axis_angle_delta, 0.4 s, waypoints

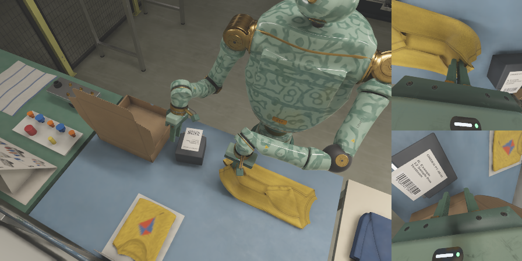R 371 -370 147, 40 0 -92, 91 -1 40, 34. L 371 -95 101, 1 -9 -100, -1 -100 9, 4. Base. Camera 854 -15 1060, -49 -26 -83, -43 90 -3

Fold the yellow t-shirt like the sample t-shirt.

right position: 0.0 0.0 0.0; rotation: -0.86 0.38 -0.34 0.1
left position: 0.2 4.6 4.3; rotation: -0.99 0.11 0.00 4.1; gripper: 0.6
